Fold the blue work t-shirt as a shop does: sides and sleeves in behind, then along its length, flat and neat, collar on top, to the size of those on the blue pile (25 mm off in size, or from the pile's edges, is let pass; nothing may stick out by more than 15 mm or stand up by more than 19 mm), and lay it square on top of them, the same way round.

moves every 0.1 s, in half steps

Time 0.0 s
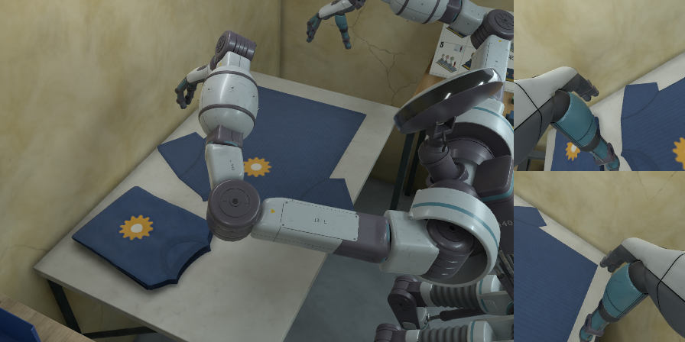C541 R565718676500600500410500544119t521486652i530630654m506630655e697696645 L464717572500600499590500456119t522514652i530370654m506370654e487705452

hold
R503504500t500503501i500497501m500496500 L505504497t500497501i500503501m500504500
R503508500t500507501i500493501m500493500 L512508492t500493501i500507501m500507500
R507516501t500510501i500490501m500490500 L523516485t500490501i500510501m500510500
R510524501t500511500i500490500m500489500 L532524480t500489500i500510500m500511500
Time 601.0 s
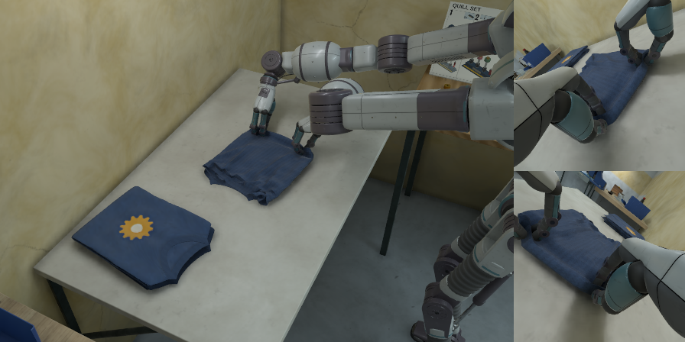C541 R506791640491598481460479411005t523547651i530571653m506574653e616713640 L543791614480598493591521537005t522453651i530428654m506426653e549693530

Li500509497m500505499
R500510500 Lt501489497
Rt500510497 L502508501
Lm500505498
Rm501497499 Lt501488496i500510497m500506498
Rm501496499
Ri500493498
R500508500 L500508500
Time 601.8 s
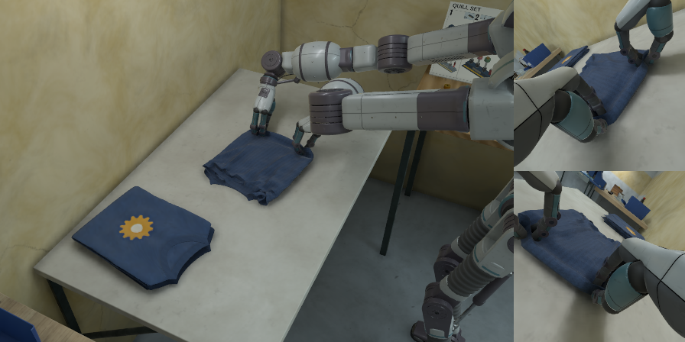C541 R506791640491598481460479411004t523547651i530571653m506573653e616713640 L543791613480598493591521537005t522453652i530429654m506427654e549693530

R500500500 L500500500
R498492499501500498500i499492497 L498490499
R497478495 L498478496
R494464492 L495466493500502497500
R492454488t501511497 L492456488e483468483
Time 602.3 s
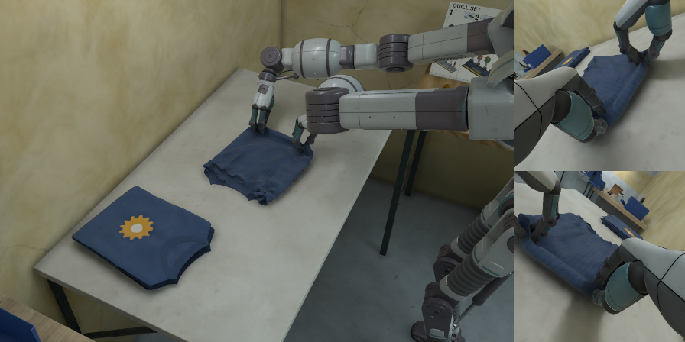C541 R505787640492598482460480411004t522548651i529571653m506572653e618713643 L542787613481598493591520536004t522453652i530429654m506428654e547691528

R491452482 L489452483e480464480
R488452477501500498500 L487454478e479466475
R484456476m500496499 L485458474500498497500e477472468
R479456472501500498500 L480456470e476470464
R476456469 L477456468500500497500e475468461
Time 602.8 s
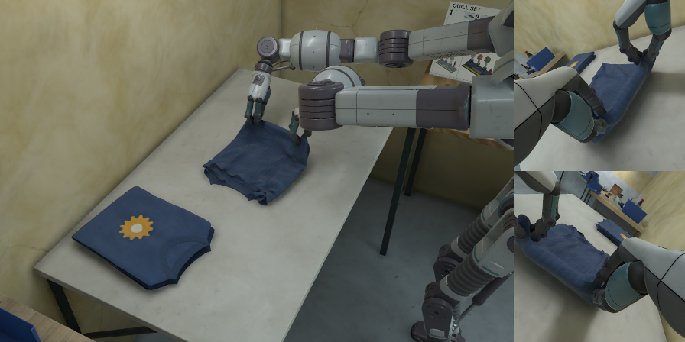C541 R501773634493598483459482410003t523548651i529571653m506572653e618710645 L538773606482598493591519536004t522453652i530429654m506428654e541682521

R477458465t501511496i500491497 L477458465e476468457
R474456465501500498500 L477456465500500497500e478468455
R476460464 L477456465e480468455
R474460463 L476458464500500497500e480470455
R476460467 L476458464e480468455
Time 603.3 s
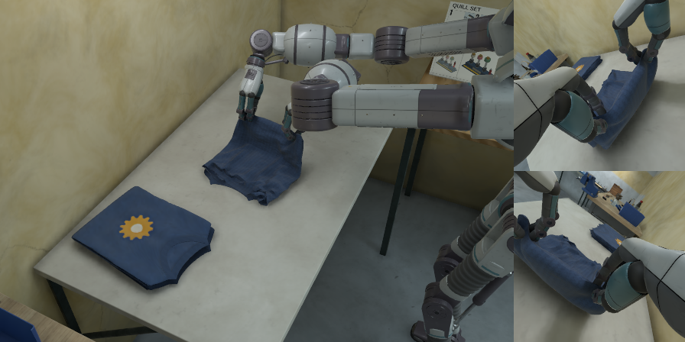C541 R494762625493598484459482410003t523548651i530571653m506572653e614706643 L532762598484599494592517536004t522453652i530429654m506428654e535674510

R477458468503500500500 L477458465500500497500e482468456
R478456471 L480456468e485470459
R477452468 L479454469e488468458
R479456469501500498500 L479456469500500497500e489470460
R479458466 L477458468e489470457
